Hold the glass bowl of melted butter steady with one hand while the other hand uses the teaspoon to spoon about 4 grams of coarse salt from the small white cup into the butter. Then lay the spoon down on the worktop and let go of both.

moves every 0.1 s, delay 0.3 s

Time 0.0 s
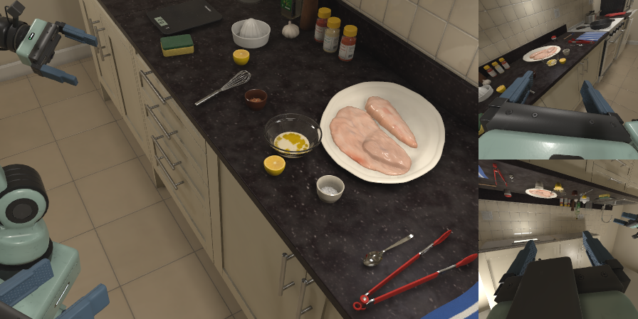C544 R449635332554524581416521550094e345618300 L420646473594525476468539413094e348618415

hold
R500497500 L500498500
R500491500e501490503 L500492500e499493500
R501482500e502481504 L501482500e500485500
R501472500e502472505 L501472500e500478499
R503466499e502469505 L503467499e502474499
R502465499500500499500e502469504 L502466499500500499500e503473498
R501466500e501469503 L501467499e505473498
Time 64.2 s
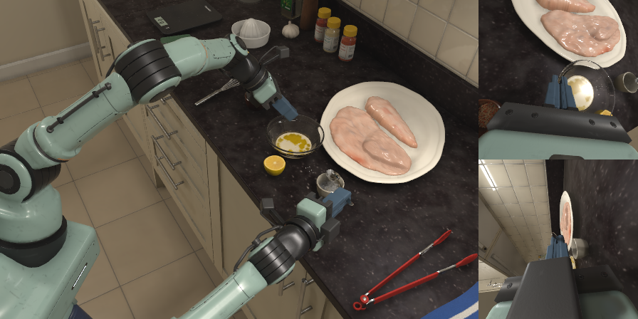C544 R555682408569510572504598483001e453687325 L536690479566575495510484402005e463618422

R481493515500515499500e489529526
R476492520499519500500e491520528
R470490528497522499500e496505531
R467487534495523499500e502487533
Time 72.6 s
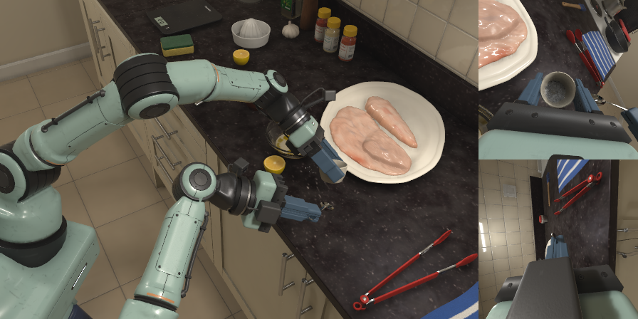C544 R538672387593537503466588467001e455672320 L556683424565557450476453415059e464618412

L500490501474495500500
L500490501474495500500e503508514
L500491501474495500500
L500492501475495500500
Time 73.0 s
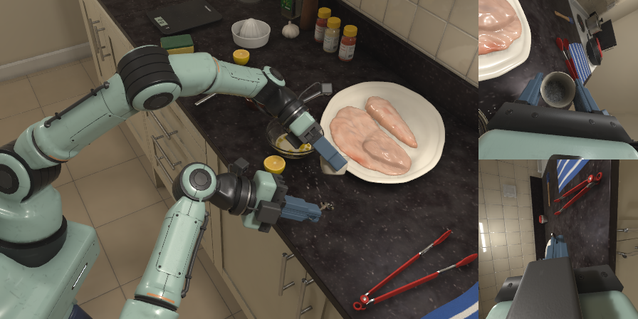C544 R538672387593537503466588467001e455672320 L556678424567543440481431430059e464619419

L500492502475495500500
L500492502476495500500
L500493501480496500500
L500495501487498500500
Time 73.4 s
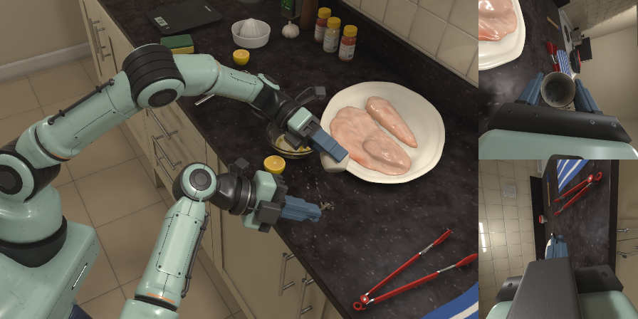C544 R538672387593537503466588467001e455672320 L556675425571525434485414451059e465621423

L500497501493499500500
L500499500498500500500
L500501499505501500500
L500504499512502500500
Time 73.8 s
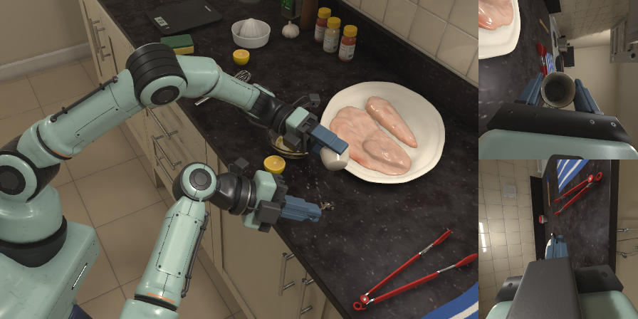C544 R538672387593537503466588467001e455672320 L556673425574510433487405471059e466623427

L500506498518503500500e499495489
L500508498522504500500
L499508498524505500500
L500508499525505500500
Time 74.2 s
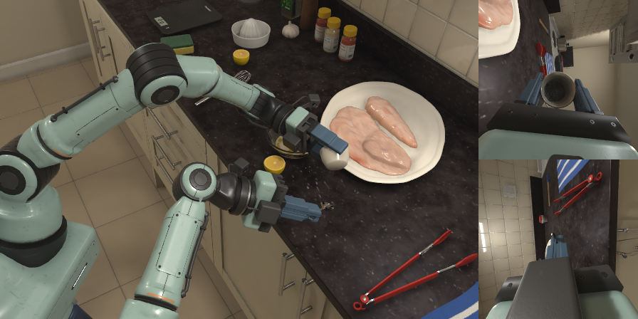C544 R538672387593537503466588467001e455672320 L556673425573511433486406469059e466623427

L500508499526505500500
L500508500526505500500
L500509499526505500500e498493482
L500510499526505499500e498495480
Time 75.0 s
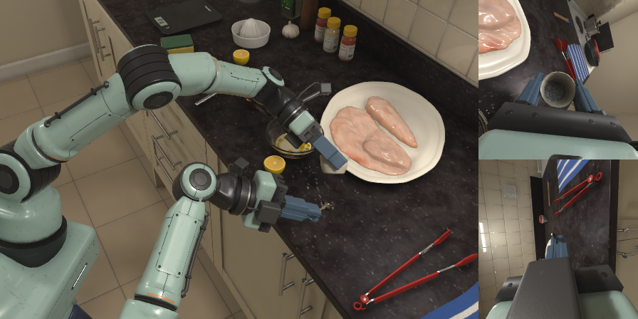C544 R538672387593537503466588467001e455672320 L556679424567545441481434427059e464619418

L499523497526505497500
L499522497525505497500
L499523498525505497500
L500522498524505497500
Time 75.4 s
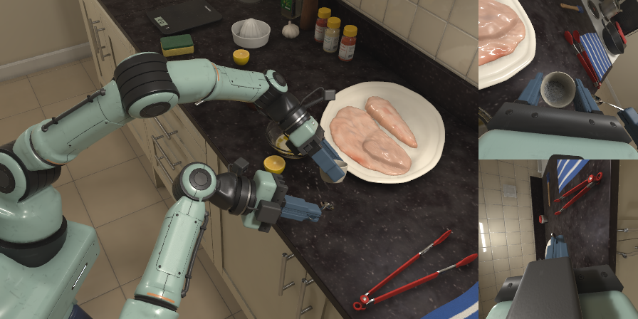C544 R538672387593537503466588467001e455672320 L556685424565558452475457413059e464618411

L500522499521504497500
L500521499517503498500e502507480
L499518499512502498500
L500514500508501499523
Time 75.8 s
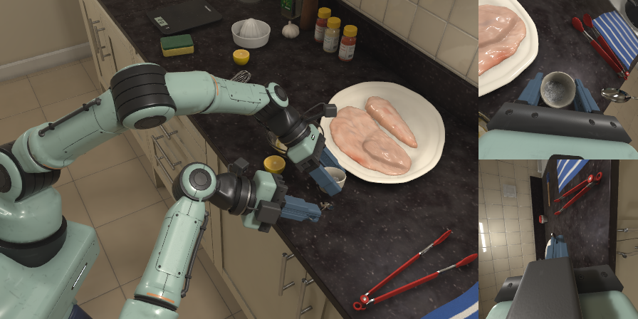C544 R538672387593537503466588467001e455672320 L556692423565567465469483407059e464618404

hold
hold
hold
hold
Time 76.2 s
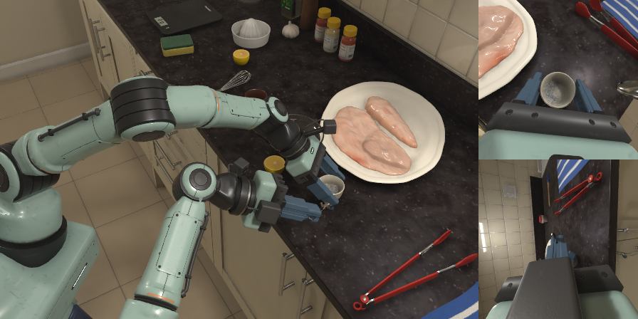C544 R538672387593537503466588467001e455672320 L556698422566570475466499406079e464620399

hold
L499494500
L498486500500500500497
L497473502
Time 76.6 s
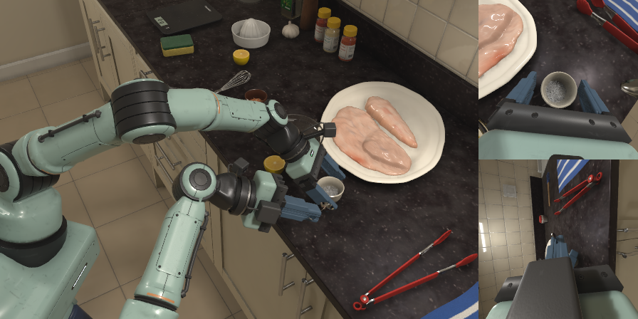C544 R538672387593537503466588467001e455672320 L556699423566571476466500406082e464621398

L495463506500499500492
L491461518499496501500e486481505
L487464532497493501491e487482510
L483471548496489502500e491486516
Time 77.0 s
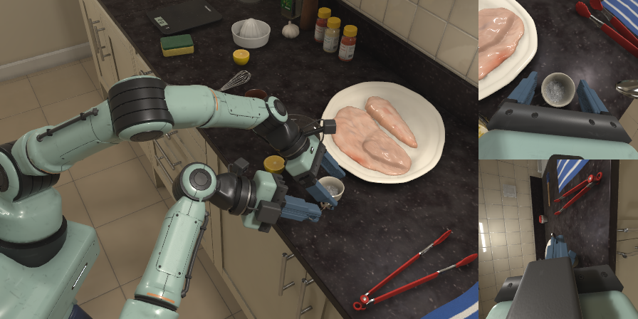C544 R538672387593537503466588467001e455672320 L555696423566571476466500406079e463619398

R500500500 L480476559495487502492e493488522
L478482566495485503500
L476486569495484503492
L475490570495484504500
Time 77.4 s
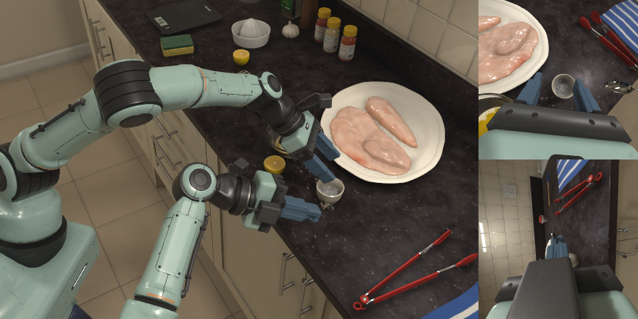C544 R538672387593537503466588467001e455672320 L552684430567571478471498404062e459613401

L475494571495484503494e501501528
L475497570495484503500e504505529
L475500567495485503500e505507528
L478500557496487503500
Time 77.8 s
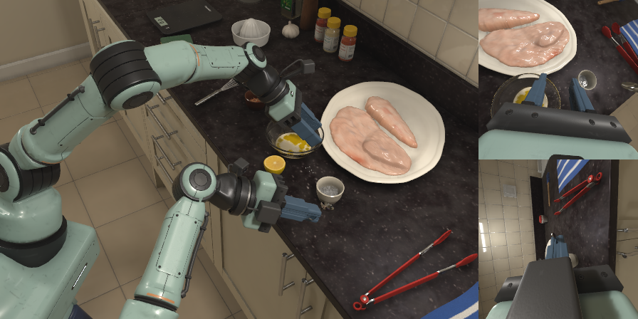C544 R538672387593537503466588467001e455672320 L545679451568572485488492401046e457610409

L483501543497490502500
L490501526498494501500
hold
hold
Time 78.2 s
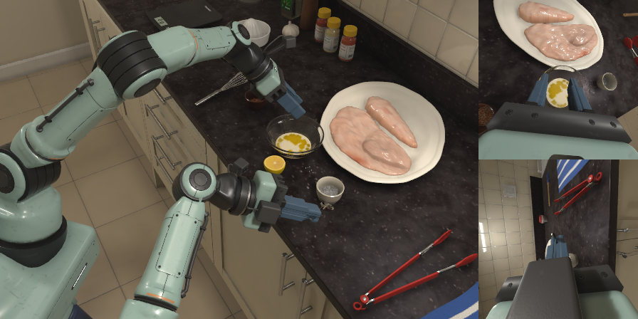C544 R538672387593537503466588467001e455672320 L537678473567574493505486401040e458612418

hold
hold
R502500507498499500500 L502505500500500500495
R504499515495498501500 L503510499500500500492
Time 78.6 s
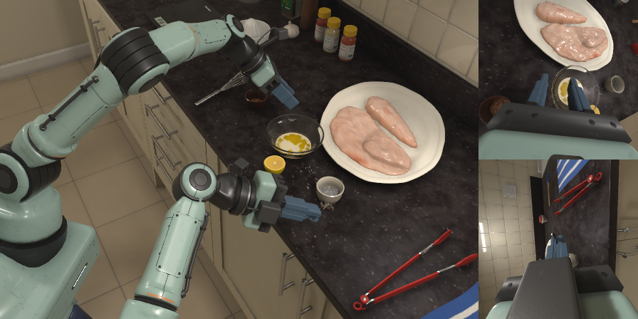C544 R538672387593537503466588467001e455672320 L535678479567574495510484402040e459612421

R508498529491497501500 L505519499
R512497540487496502500e502482544 L506525499
R513497549485495502500e499480555 L505527500
R514497552484494502500e495480560 L503524500
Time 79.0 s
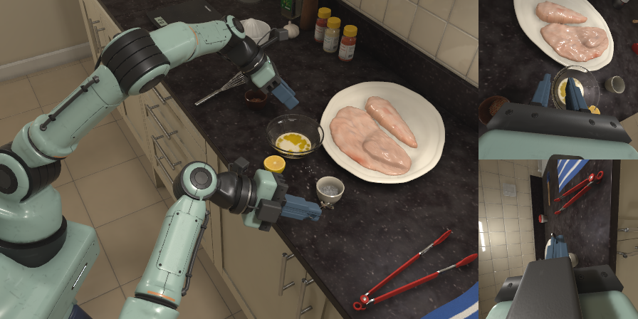C544 R538672388593537503466587465001e455671321 L535679479567574495510484402032e459613422

R511499545486494502500e493483554 L501519500
R508499535489496502500e492487543 L500512500
R504499521493497501500 L500507499
hold
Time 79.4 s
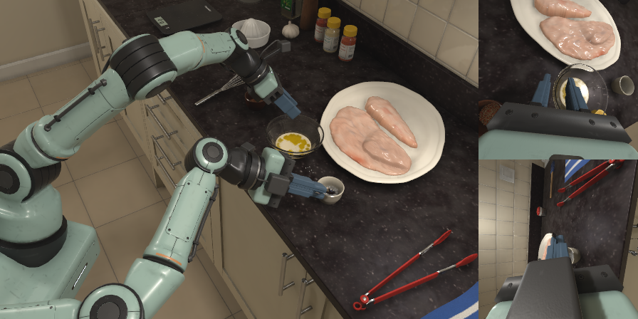C544 R542671402592540501466580451001e455665336 L537687479567574495510484402032e462616422

hold
hold
hold
L499500501500500500468
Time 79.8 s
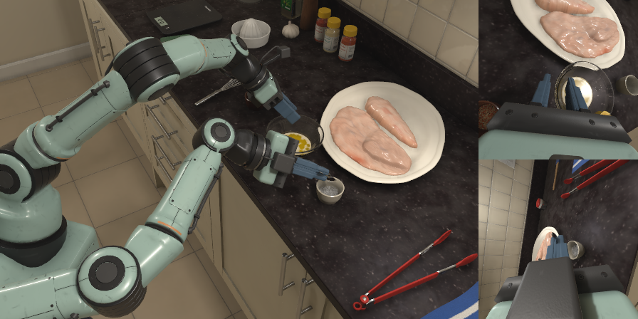C544 R544671411591542501467574442001e454662347 L537690479567574495510484402032e463617422

hold
R501499500
hold
hold
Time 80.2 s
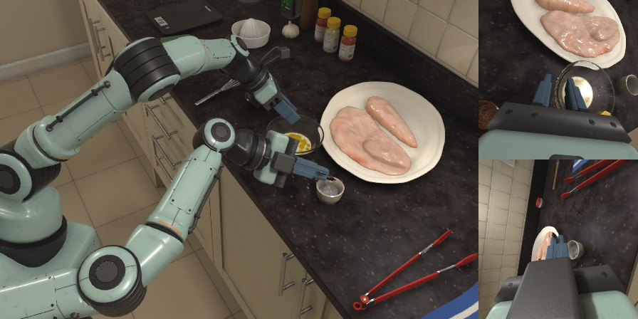C544 R544671411591542501467574441001e454662347 L537690479567574495510484402014e463618423

hold
hold
hold
hold
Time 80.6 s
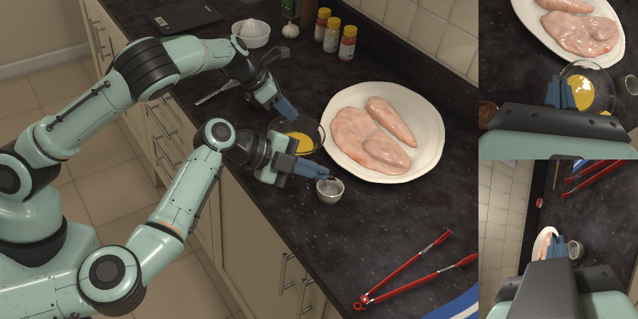C544 R544671411591542501467574442001e454662347 L537690479567574494510484402005e463617423

hold
R500505500
R500510500499500501500
R501519501497500502500
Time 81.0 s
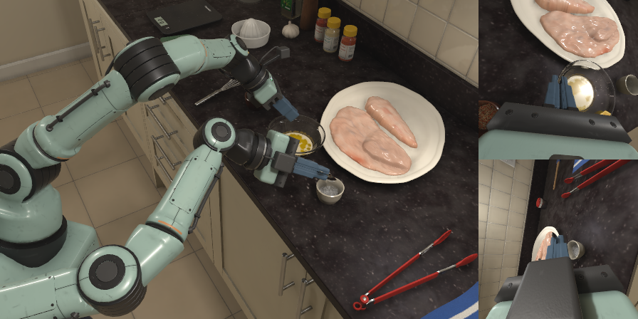C544 R544671411591542501467574442001e454662347 L537690479567574494510484402005e463617423

R501525502496500502500
R501527502496500502500
R501525501
R501520500501500500500
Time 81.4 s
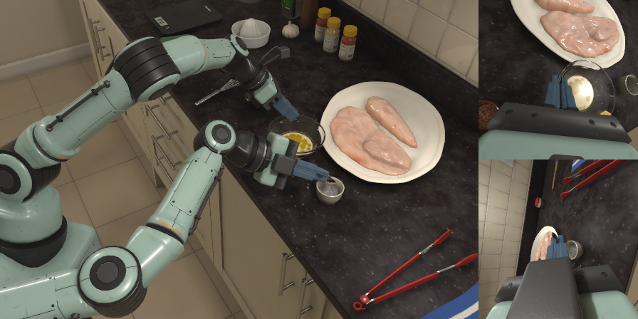C544 R545673411591542501466573441001e454663347 L537690479567574494510484402005e463617423

R500517499505500498500
R499515498510500494500
R498515497515500491500
R499514498518500489500e502530477
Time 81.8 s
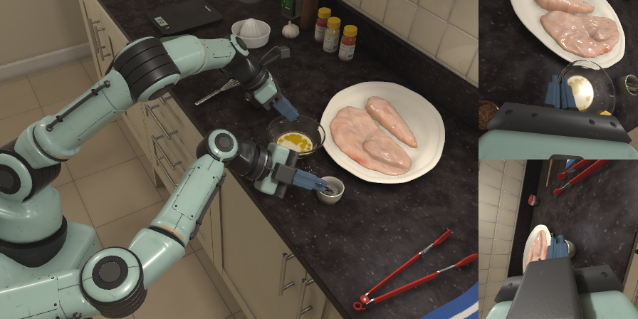C544 R545681411590544499465571439001e453666348 L537690479567574494510484402005e463617423

R499513500518500489500
R500510502514500492500
R501505501509500495500
R501501500508500496500
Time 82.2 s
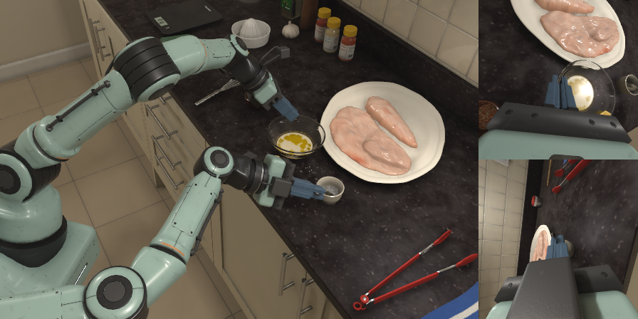C544 R544685411593536505471581449001e454672342 L537690479567574494510484402005e463617423

R500499499509500495500
R499497499512500493500
R498494497514500491500
R497489495515500490500
